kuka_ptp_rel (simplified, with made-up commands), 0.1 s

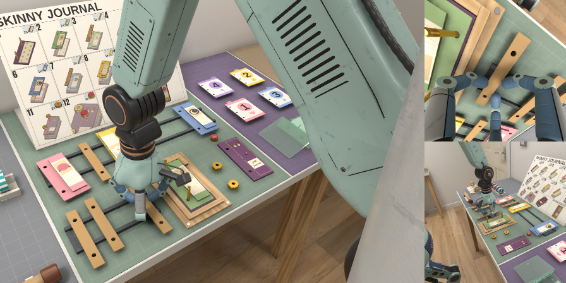R joints -9 34 117 -4 21 -78, 404 72 6, 0 0 -100, -2 100 0, 25, tips 0 -21 132, 17 11 131, -17 11 131. Torso joints 274. Base. Camera -40 278 582, 59 -50 -64, -59 -80 7

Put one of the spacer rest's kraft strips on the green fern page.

GRIP(10.6)
